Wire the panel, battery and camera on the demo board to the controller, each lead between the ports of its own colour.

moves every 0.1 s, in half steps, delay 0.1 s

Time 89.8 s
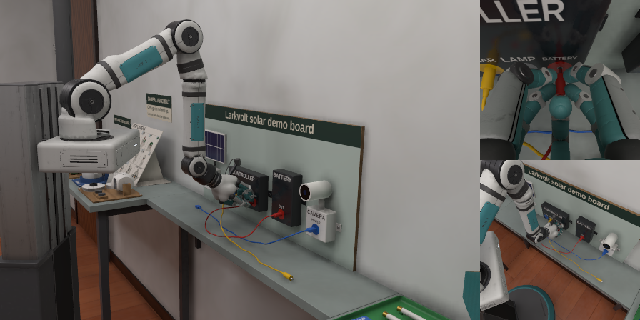C510 R506611649569559541488565425020t500480646i519494647m507511647r513483593l489496647e455472618

R514496507505500488500
R515494509506500490500
hold
hold
hold
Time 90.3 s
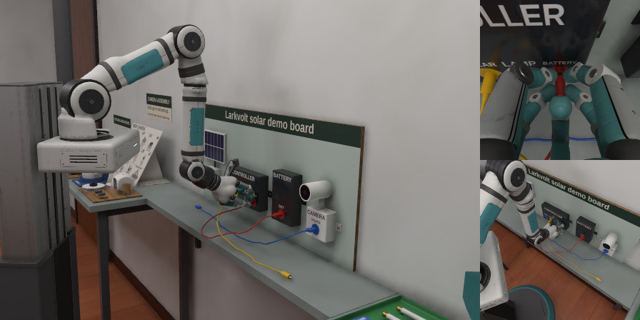C510 R507610650573554543492568427021t500480646i519494647m506512647r513483593l487498647e456475620

hold
hold
hold
R507498502
R504498501
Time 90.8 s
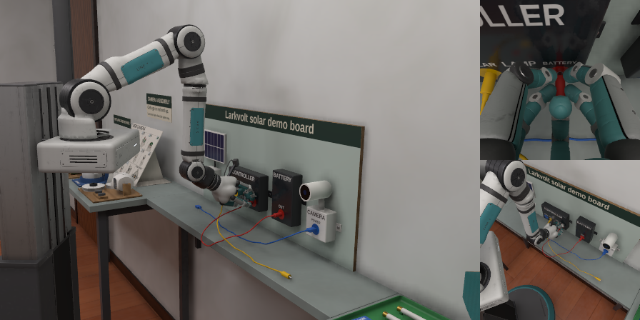C510 R507610650573554543492568428021t500480646i519494647m506512647r513483593l488498647e456475620

R502498499
R499498498
hold
R500498500
hold
hold
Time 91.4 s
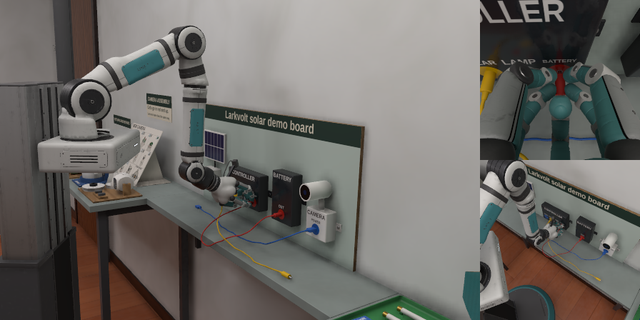C510 R506611650573553543493569428020t500480646i519494647m508511647r513483593l488497646e457476620

Rm504506500l492497500
Rm505507500
Rm505507500l491498500
Rl493498500
Rm500500501l499500500
Rm499498500l502500501
